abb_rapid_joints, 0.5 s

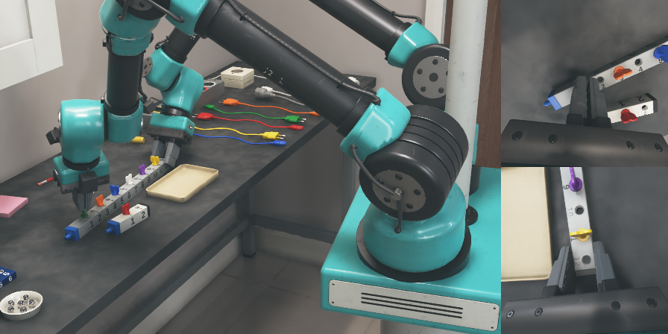R joints 10 53 90 29 41 62, 638 -233 24, 5 62 -78, 100 -9 0, 25. L joints -12 52 107 -52 14 18, 673 73 60, 23 -20 -95, -66 -75 0, 2. Camera -85 1251 714, 30 -87 -40, -95 -31 -3
T_ROB_R: MoveAbsJ [9.6,53.1,89.7,29.4,41.1,61.9], vmax, fine, tool0;
T_ROB_R: g_MoveTo 24.8;
T_ROB_L: MoveAbsJ [-11.9,52.5,107.3,-51.7,13.8,18.1], vmax, fine, tool0;
T_ROB_L: g_MoveTo 2.0;

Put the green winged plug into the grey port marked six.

T_ROB_R: MoveAbsJ [9.8,53.3,89.6,29.8,41.2,61.6], vmax, fine, tool0;
T_ROB_R: g_MoveTo 0.0;
T_ROB_L: MoveAbsJ [-10.0,52.1,111.1,-84.8,16.5,70.8], vmax, fine, tool0;
T_ROB_L: g_MoveTo 0.4;
